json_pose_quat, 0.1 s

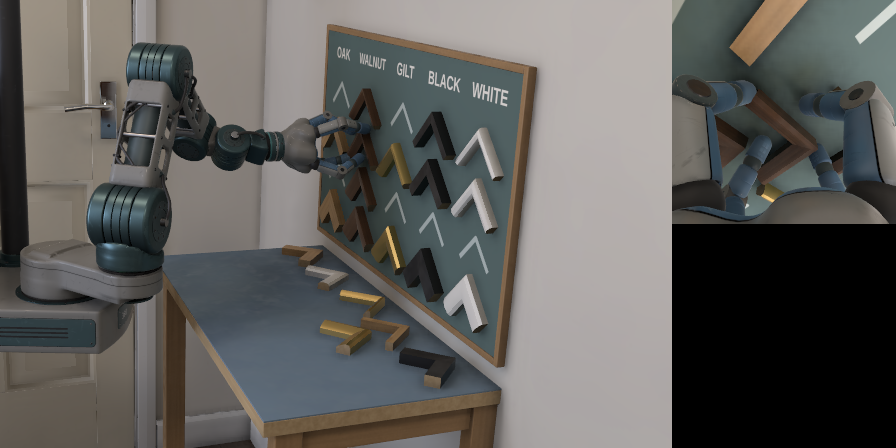R 603 255 286, 96 29 1, 20 -68 71, 84, tips 0 -50 157, 34 0 154, 0 53 158, -33 0 154. Base. Camera 406 -1628 641, 9 96 -27, 100 -7 5
{"arm": {"position": [0.603, 0.255, 0.286], "rotation": [0.175, 0.604, 0.361, 0.689], "gripper": 0.084, "thumb": [0.000, -0.050, 0.157], "index": [0.034, 0.000, 0.154], "middle": [0.000, 0.053, 0.158], "ring": [-0.033, 0.000, 0.154]}, "base": [0.000, 0.000, 0.000]}

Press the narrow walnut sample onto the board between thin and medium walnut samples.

{"arm": {"position": [0.606, 0.255, 0.287], "rotation": [0.174, 0.604, 0.361, 0.689], "gripper": 0.070, "thumb": [0.000, -0.044, 0.157], "index": [0.033, 0.000, 0.154], "middle": [0.000, 0.043, 0.157], "ring": [-0.032, 0.000, 0.154]}}
